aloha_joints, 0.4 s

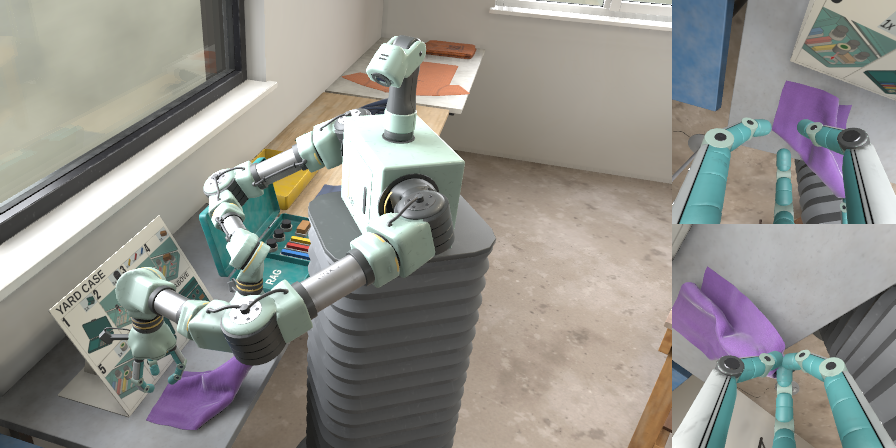R joints 63 16 -95 114 -154 100 80, 359 18 102, 6 12 -99, -98 19 -4, 0, tips 0 -9 143, 5 3 142, -6 4 142. L joints 73 22 -86 76 -135 101 -51, 561 116 138, -2 -1 -100, 28 -96 0, 35, tips 0 26 147, 22 -13 147, -22 -13 147. Torso joints 492. Base. Camera 470 1083 1079, -24 -82 -52, -97 26 4
[1.274, 0.380, -1.508, 1.319, -2.352, 1.756, -0.885, 0.25, 0.000, 0.026, 0.147, 0.022, -0.013, 0.147, -0.022, -0.013, 0.147, 1.108, 0.278, -1.663, 1.998, -2.693, 1.752, 1.394, 0.00, 0.000, -0.009, 0.143, 0.005, 0.003, 0.142, -0.006, 0.004, 0.142, 0.492, 0.000, 0.000, 0.000]

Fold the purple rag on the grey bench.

[1.182, 0.196, -1.539, 1.343, -2.451, 1.729, -0.787, 0.25, 0.000, 0.026, 0.147, 0.022, -0.012, 0.147, -0.022, -0.013, 0.147, 1.104, 0.284, -1.658, 2.002, -2.694, 1.745, 1.394, 0.13, 0.000, 0.011, 0.130, -0.018, -0.011, 0.122, 0.018, -0.010, 0.122, 0.493, 0.000, 0.000, 0.000]
